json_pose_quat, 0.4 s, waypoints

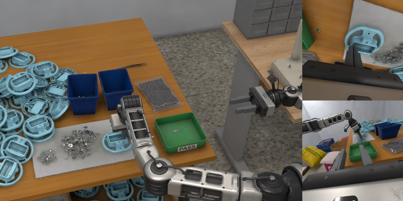R 489 103 134, 0 100 0, 100 0 1, 38. L 553 485 43, 36 0 -93, 0 100 0, 1. Camera -650 806 1304, 71 -24 -66, -30 -95 3
{"right": {"position": [0.489, 0.103, 0.134], "rotation": [0.499, -0.499, -0.499, -0.503], "gripper": 0.038}, "left": {"position": [0.553, 0.485, 0.043], "rotation": [0.182, -0.001, 0.983, 0.000], "gripper": 0.001}}

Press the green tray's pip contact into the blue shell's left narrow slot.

{"left": {"position": [0.553, 0.485, 0.039], "rotation": [0.181, -0.001, 0.983, 0.001], "gripper": 0.000}}
